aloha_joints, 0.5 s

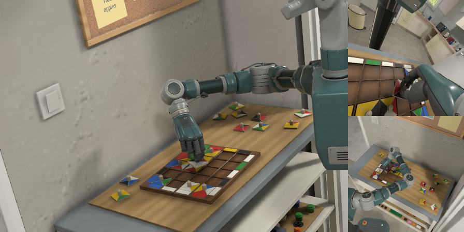R joints 71 49 -68 84 114 -97 -90, 499 -183 915, 0 1 -100, -58 81 1, 5, tips 15 36 125, 24 55 126, 6 58 125, -10 42 59, -21 40 53. Torso joints 651. Base. Camera 44 1323 1691, 30 -88 -37, -95 -26 -16
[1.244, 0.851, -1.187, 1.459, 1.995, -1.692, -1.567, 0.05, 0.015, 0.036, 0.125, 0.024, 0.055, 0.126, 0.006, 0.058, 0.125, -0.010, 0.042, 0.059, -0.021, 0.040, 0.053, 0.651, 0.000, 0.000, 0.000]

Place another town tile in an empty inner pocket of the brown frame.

[1.235, 0.707, -1.226, 1.388, 1.935, -1.809, -1.775, 0.00, 0.015, 0.044, 0.123, 0.023, 0.051, 0.125, 0.006, 0.053, 0.124, -0.010, 0.043, 0.058, -0.021, 0.040, 0.053, 0.651, 0.000, 0.000, 0.000]
